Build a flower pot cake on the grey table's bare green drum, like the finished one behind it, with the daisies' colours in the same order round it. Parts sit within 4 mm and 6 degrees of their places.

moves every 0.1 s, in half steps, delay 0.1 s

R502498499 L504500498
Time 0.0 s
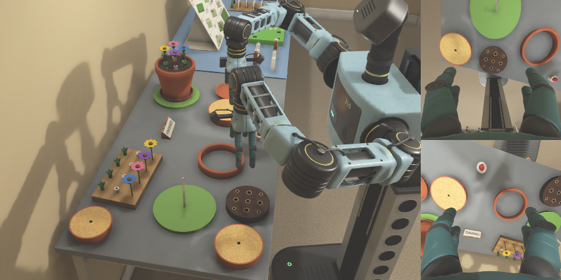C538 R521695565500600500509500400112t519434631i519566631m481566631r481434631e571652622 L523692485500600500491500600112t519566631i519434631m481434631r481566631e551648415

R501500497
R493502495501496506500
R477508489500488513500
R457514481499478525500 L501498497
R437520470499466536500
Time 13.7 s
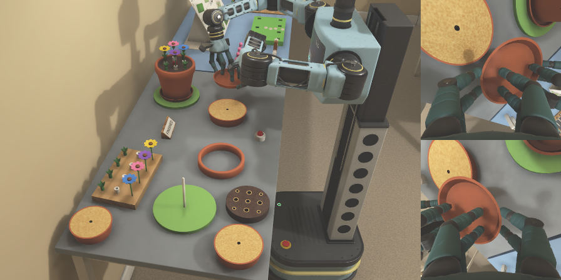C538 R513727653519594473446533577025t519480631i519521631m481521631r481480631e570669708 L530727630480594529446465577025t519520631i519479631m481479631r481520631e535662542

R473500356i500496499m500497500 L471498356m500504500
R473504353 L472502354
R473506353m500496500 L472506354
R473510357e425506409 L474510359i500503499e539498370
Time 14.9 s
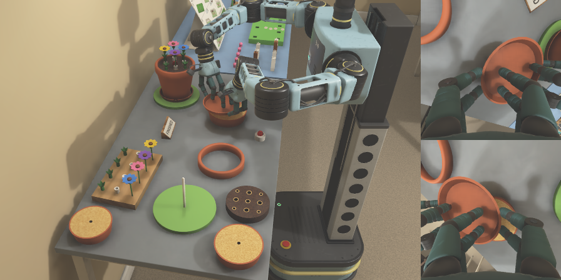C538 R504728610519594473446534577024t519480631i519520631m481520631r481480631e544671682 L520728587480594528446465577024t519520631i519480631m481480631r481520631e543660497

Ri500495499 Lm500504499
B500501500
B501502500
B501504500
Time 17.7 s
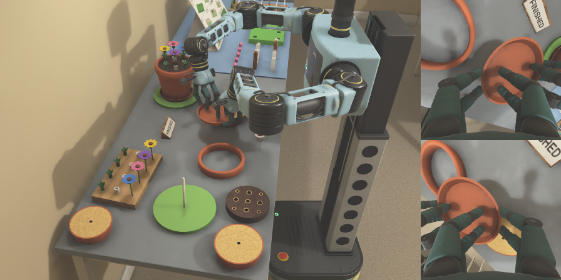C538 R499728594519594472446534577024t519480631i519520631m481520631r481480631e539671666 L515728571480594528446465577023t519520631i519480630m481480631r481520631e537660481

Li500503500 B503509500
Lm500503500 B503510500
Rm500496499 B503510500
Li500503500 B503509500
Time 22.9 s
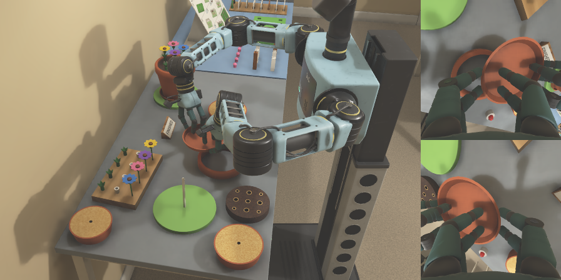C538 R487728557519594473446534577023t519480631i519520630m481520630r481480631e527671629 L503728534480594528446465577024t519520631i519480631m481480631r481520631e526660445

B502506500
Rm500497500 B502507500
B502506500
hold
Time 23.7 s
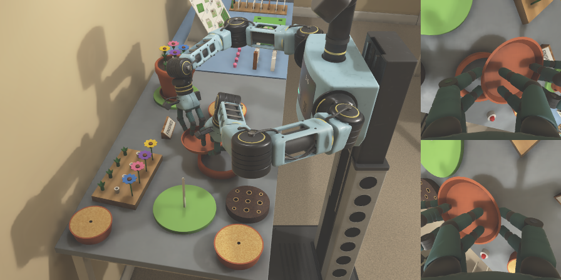C538 R486728554519594472446534577024t519480631i519520631m481520631r481480631e526671627 L502728531480594528446465577024t519520631i519480631m481480631r481520631e525660442

hold
R504470489498506501500 L496468487500506500500i500503499
R503440479498514501500 L491438471500514500500
R502424453498524501500 L480422441500522500500
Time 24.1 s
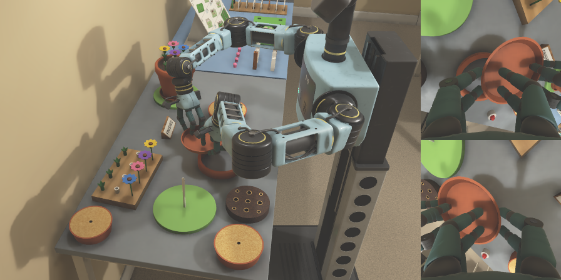C538 R486726554519594472447534578024t519480631i519520631m481520631r481480631e526671627 L502726530481594528447466578024t519520631i519480631m481480631r481520631e525660441

R497426426500530500500 L472424414500530500500m500504499
R495440402500536500500 L462438389500536500500
R494456390500540500500 L456454377500540500500
R495468385500544500500 L454466371500544500500
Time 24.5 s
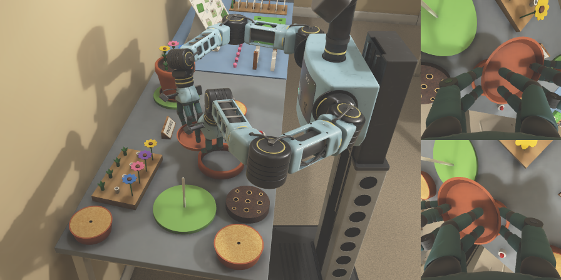C538 R485714542513594469461533586024t519480631i519520631m481520631r481480631e523666622 L497715516486594531461466586024t519520631i519480631m481480631r481520631e533657430

R495474383498546501500 L451474370501546502500
R495478380498546501500 L451478370501546502500
R495480378498544501500 L451480370500544500500e537504471
R495484374496542502500 L453484370500542500500
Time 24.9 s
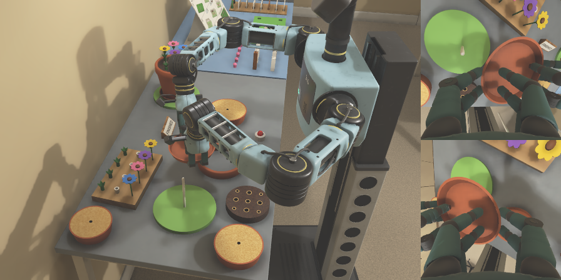C538 R483710523506594468484533593024t519480631i519520631m481520631r481480631e519663609 L488710495494594534484465592024t519520631i519480631m481480631r481520631e543659420

R493492375496540502500 L454490373500540500500
R493510388496534502500 L462508389500532500500i500502499
R492524410498526501500m500496499 L472524414498524501500
R495524444 L484524448498514501500m500503498
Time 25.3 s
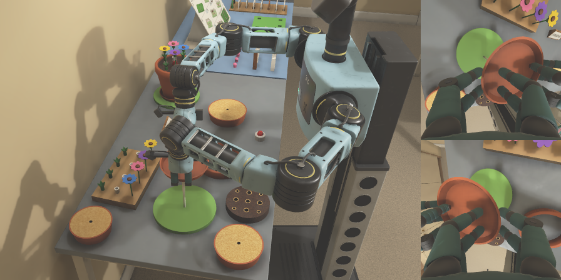C538 R481710503499594467504533594024t519480631i519520631m481520631r481480631e517661592 L481710474501594535503465594024t519520631i519480631m481480631r481520631e546660417

Ri500497500 L493514477498508501500
R501506493
Lm500503499
hold
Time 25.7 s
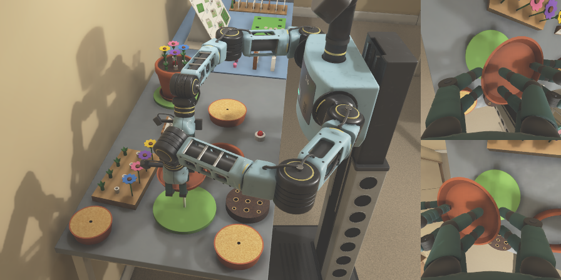C538 R481712498497594467508533594023t519480631i519520631m481520631r481480631e517662585 L479713469503594535508465593024t519520631i519480631m481480630r481520631e546661417

Lm500503500
R502504504 L503504507
R505512511 L507512514m500503500
R505516515i500498499 L509514518
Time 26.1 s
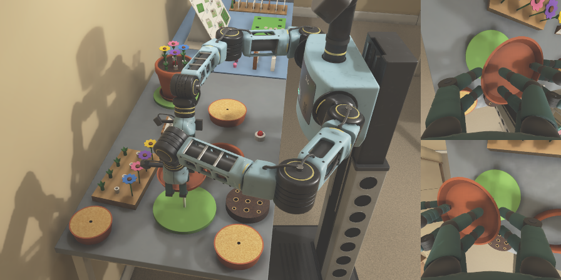C538 R481713498497594466508534594023t519480631i519520632m481520631r481480631e517662585 L479713470503594534508465594024t519520631i519480631m481480631r481520631e546661417

R504512513 Li500503500m500503500
R503510507 L505508511
R502514504i500498499m500497500 L503512505
R501520502 L502518504
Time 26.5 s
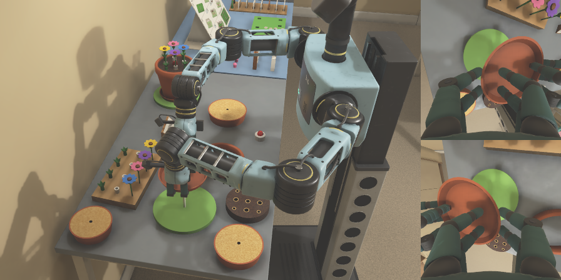C538 R481715500497594466508534594024t519480631i519520631m481520631r481480631e517663587 L479715471503594534508466594024t519520631i519479631m481480631r481520631e546662417

R501522502i500498499 L502522504
R501532502m500497499 L503532505
R501548502 L504548505
R501564502 L504562505
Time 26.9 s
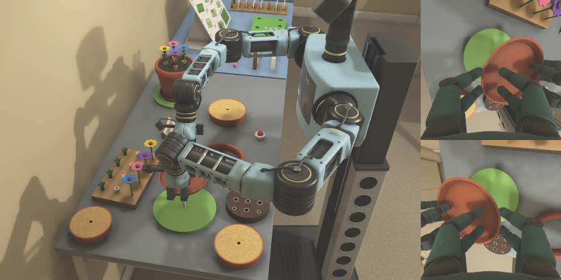C538 R481718500497594466508534594024t519480631i519520631m481520632r481480631e517665587 L479718471503594534508466594024t519520631i519480631m481480631r481520631e546663418

R501572502 L504570503i500503499
R501576502 L502574504
R501576502 L503574505m500503499e492516506
R501576502e505532487 L504576505
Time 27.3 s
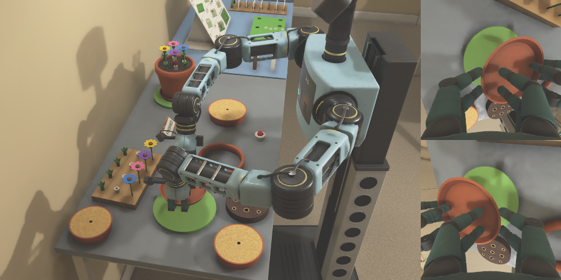C538 R481729500497594466508534594024t519480631i519520631m481520631r481480631e517670587 L479729471503594534508466594024t519520631i519480631m481480631r481520631e545666418

R501576502 L504574505
R501568502 L504568503
R503556501 L502554504
R503540501 L504540503
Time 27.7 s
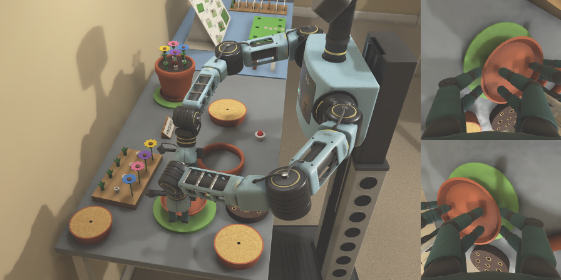C538 R481743500497594466508534594024t519480631i519520631m481520631r481480631e518675585 L479743471503594534508465594024t519520631i519480631m481480631r481520631e544669419

R503528501 L504528505m500503499
R502518504m500496499 L504518505
hold
hold
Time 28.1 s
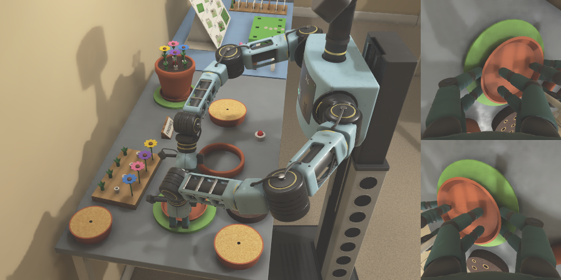C538 R481747500497594466508534594024t519480631i519520631m481520631r481480631e518678584 L479748471503594534508466594024t519520631i519480631m481480631r481520631e543671420

Ri500497500
Lm500503499
Rm500496499
L504500503
R502500504 L503500501
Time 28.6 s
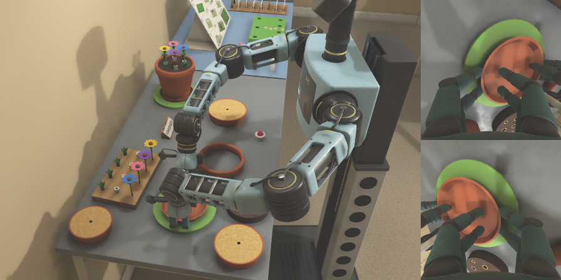C538 R481748500497594466508534594024t519480631i519520631m481520631r481480631e518678584 L479748471503594534508466594024t519520631i519480631m481480631r481520631e543671420

R502500508 L503500496
R502498513 L503496492
R502492517 L501490488
R502468519i500501500m500499499 L501468488i500501500m500499500
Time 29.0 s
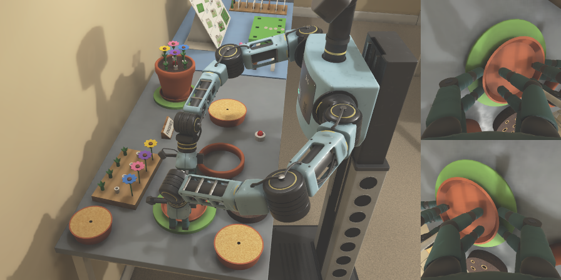C538 R481748501497594466508534594022t519480631i519518631m481518631r481480631e518678585 L479748470503594534508465593022t519520631i519482631m481482630r481520631e543671420

R501446521i500502500m500502500 L503442488i500498501m500498501
R495436540m500503501 L507412483497498504500
R488440563 L516392477492496506500
R482444582 L530382479487496511500i500499500m500499500
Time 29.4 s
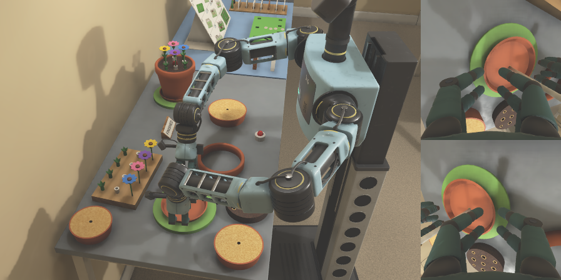C538 R481740505497594466508534594023t519480631i519519631m481519631r481480631e517675590 L479738468502594534508466594023t519520631i519481631m481481631r481520631e546669418

R479450595500500500500 L543378484486494511500
R476452598 L555378489482494513500
R475454601 L562380495480492514500
R475454601 L568382498480492514500
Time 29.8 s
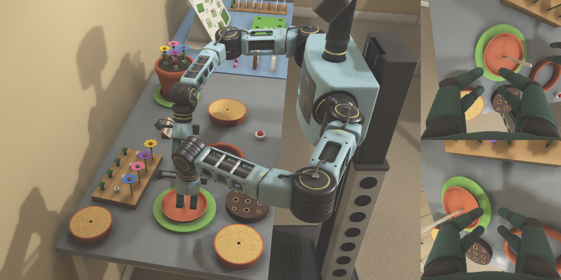C538 R477732520496594466508534594024t519480631i519520631m481519631r481480631e518670603 L486718464493596526507475597023t519520631i519480631m481480631r481520631e555663412

R475454601 L572384501478492515500
R477454600 L574386502478492515500
R475454601 L575386504478492515500
R475456601 L575386504480492514500
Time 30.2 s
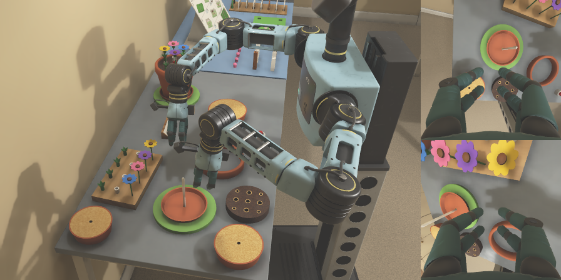C538 R473724537496594466508534594024t519480631i519520631m481520631r481480631e521667615 L497699464483598514504487599024t519520631i519480631m481480631r481520631e564660409

R475458601 L575388504481492511500
R475462596 L572392503485494510500
R477466586 L568404503487496506500
R487478560 L547434502491498504500
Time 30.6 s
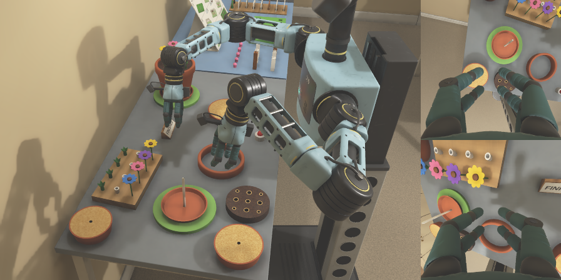C538 R469717553496594466508534594024t519480631i519520631m481520631r481480631e525665625 L509681464475597503500497600024t519520631i519480631m481480631r481520631e568657408

L528464502
R499496512
hold
hold
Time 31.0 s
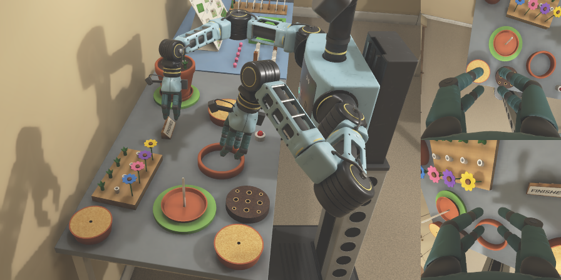C538 R467715559497594466508534594024t519480631i519520631m481520631r481480631e527664628 L513675464473596500500500600024t519520631i519480631m481480631r481520631e568655408

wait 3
R502500504 L502500504
L503500505
hold
hold
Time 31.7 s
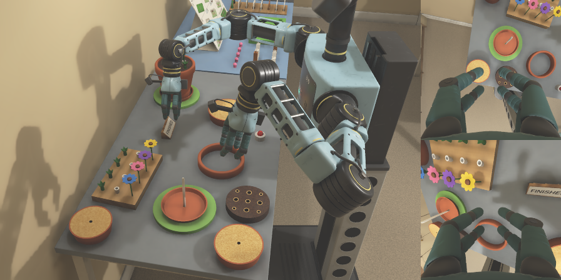C538 R467715559497594466508534594024t519480631i519520631m481520631r481480631e527664628 L513675464474596500500500600024t519520631i519480631m481480631r481520631e568655408

hold
R503498501
hold
B501501502
B504503510
B508506522
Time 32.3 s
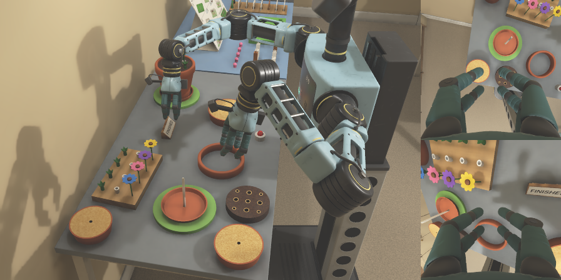C538 R467715559497594466508534594024t519480631i519520631m481520631r481480631e527664628 L513675464474596500500500600024t519520631i519480631m481480631r481520631e568655408

B512509535
B516513547
B519516556
B522518564
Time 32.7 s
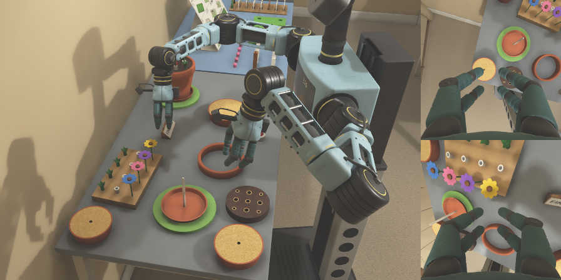C538 R462715545499594466501534594024t519480631i519520631m481520631r481480631e513664616 L515675455474596498492500600024t519520631i519480631m481480631r481520631e575655402

B524520570
B525521574
B525522576
B525522576
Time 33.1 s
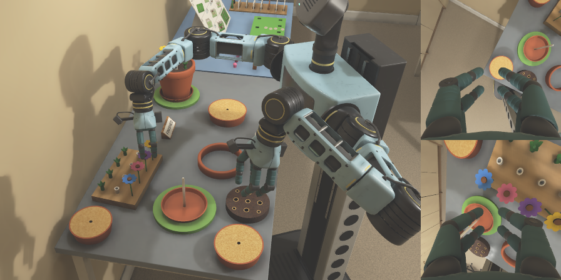C538 R452715503507594467479534592024t519480631i519520631m481520631r481480631e488664587 L524675427475597492470500595024t519520631i519480631m481480631r481520631e593655390

B525521573
B524519569
B521517562
B518515554
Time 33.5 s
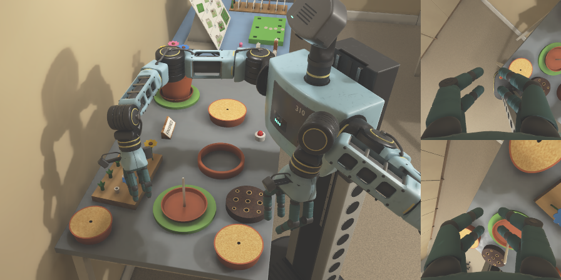C538 R451715465513594469462534586024t519480631i519520631m481520631r481480631e468664551 L538675405477596487451500587024t519520631i519480631m481480631r481520631e615655382

B515512544
B511509533
B507506520
B503502508
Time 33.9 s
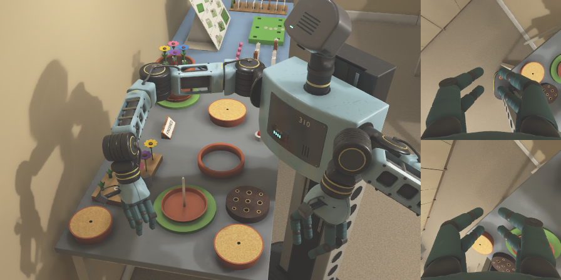C538 R457715434518594472448534579024t519480631i519520631m481520631r481480631e460664526 L552675389479596484438500578024t519520631i519480631m481480631r481520631e629655379

hold
hold
hold
hold
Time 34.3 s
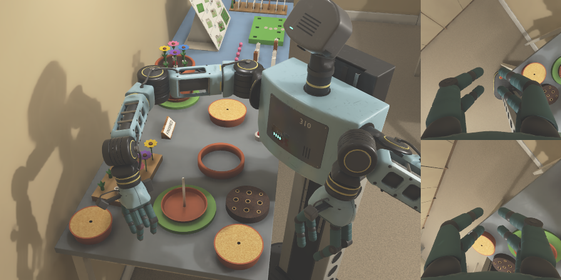C538 R457715433519594471447534578024t519480631i519520631m481520631r481480631e460664524 L553675388480596483437500577024t519520631i519480631m481480631r481520631e631655379

hold
hold
hold
hold
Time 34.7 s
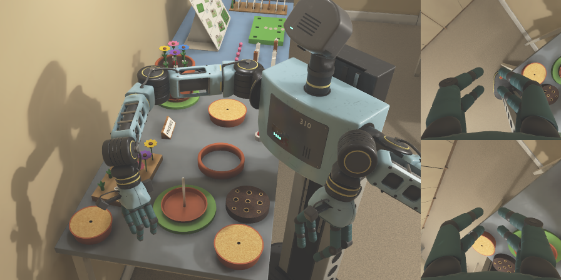C538 R457715432519594472447534578024t519480631i519520631m481520631r481480631e460664524 L553675388480597484437500577024t519520631i519480631m481480631r481520631e631655379

R493500508t500488500i500512500m500512500r500488500
R483504515501502502500t500476500i500524500m500524500r500476500
R473508522504502503500t500467500i500534500m500534500r500466500
R468510526504504503500t500467500i500535500m500536500r500465500
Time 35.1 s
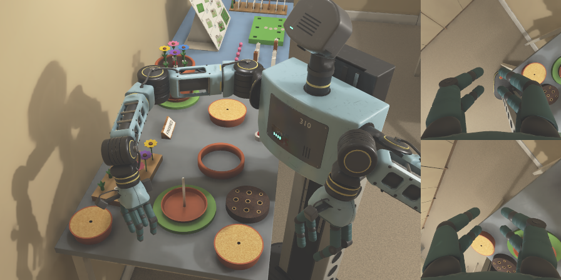C538 R456716433519594472447534578043t519470632i519529631m481528632r481471632e460664524 L553675388480596483437500577024t519520631i519480631m481480631r481520631e631655379

R463514529506504504500i500527499m500527499r500473499
R460516533506506504500t500486499
R458518533507506505500m500507499
R458518533507508505500
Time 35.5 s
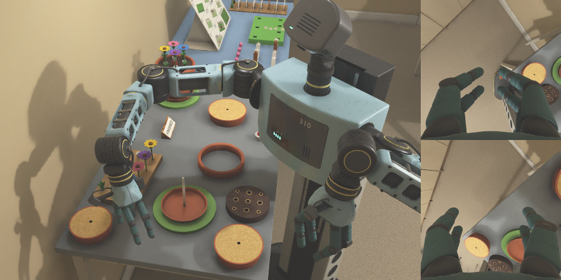C538 R450718437516595474448531580110t519437632i519563631m481563632r481436631e459665526 L553675388480596483437500577024t519520631i519480631m481480631r481520631e631655379

R458520532510508506500
R458520532510508506500
R458520532510508506500
R458518532510508506500
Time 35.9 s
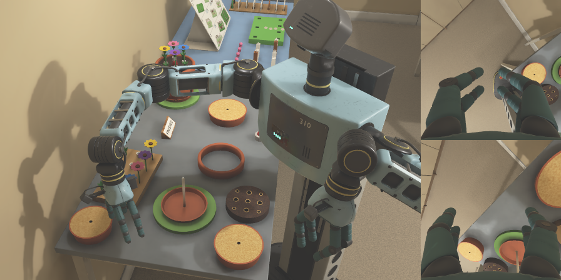C538 R443721442513597478451525584112t519434631i519566631m481566631r481434631e459665528 L553675388480596483437500577024t519520631i519480631m481480631r481520631e631655379

R458518533510508506500
R458518533510508506500
R458520533512508506500
R458520532512508506500
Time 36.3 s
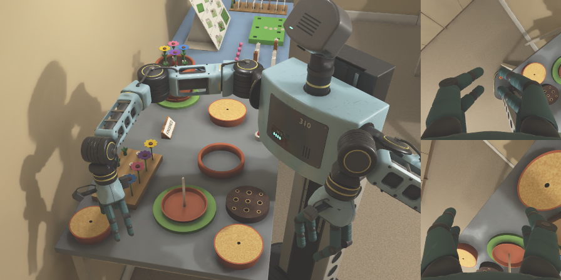C538 R436725448508598483454519587112t519434631i519566631m481566631r481434631e459666529 L553675388480596483437500577024t519520631i519480631m481480631r481520631e631655379

R459520531512508506500
R459520531510508506500
R458520533510508506500
R458520533509508505500
